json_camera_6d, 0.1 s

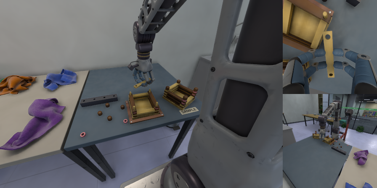R 10 -58 545, 0 78 63, -67 -47 58, 15, tips 18 -17 130, 18 14 130, -18 16 130, -18 -15 130. Base. Head -20 39. Camera 375, 0 -78 -63
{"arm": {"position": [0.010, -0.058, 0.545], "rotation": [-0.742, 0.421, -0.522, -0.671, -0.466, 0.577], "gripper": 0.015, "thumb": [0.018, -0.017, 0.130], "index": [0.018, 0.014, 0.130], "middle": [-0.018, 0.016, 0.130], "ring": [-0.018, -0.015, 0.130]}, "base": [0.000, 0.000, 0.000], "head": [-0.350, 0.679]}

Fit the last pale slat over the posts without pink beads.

{"arm": {"position": [0.002, -0.056, 0.530], "rotation": [-0.835, 0.345, -0.428, -0.550, -0.524, 0.650], "gripper": 0.000, "thumb": [0.018, -0.012, 0.127], "index": [0.018, 0.006, 0.126], "middle": [-0.018, 0.006, 0.125], "ring": [-0.018, -0.005, 0.126]}, "base": [0.000, 0.000, 0.000], "head": [-0.349, 0.679]}
